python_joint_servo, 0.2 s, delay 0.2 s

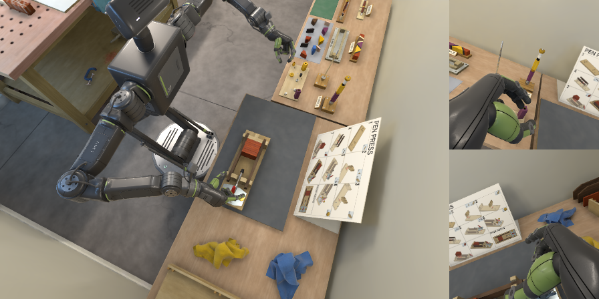R joints 103 92 -104 119 -110 28 -90, 494 -325 216, 41 72 -57, 86 -50 -2, 61, tips 15 -5 124, 15 98 125, 6 43 74, -10 40 66, -21 39 60. L joints 126 89 -129 118 -114 27 -88, 503 320 210, 40 -70 -59, -87 -50 0, 27, tips 15 -26 124, 24 -68 125, 7 -68 125, -10 -40 66, -21 -39 59. Torso joints 369. Base. Camera 562 -530 1030, -17 36 -92, 93 38 -2
right.servo_j([1.790, 1.600, -1.822, 2.079, -1.920, 0.483, -1.577])
right.gripper.move(0.061)
right.move_thumb(0.015, -0.005, 0.124)
right.move_index(0.015, 0.098, 0.125)
right.move_middle(0.006, 0.043, 0.074)
right.move_ring(-0.010, 0.040, 0.066)
right.move_little(-0.021, 0.039, 0.060)
left.servo_j([2.197, 1.559, -2.248, 2.064, -1.982, 0.478, -1.532])
left.gripper.move(0.027)
left.move_thumb(0.015, -0.026, 0.124)
left.move_index(0.024, -0.068, 0.125)
left.move_middle(0.007, -0.068, 0.125)
left.move_ring(-0.010, -0.040, 0.066)
left.move_little(-0.021, -0.039, 0.059)
torso.move(0.369)
base.move(0.000, 0.000, 0.000)

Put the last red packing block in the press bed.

finish()
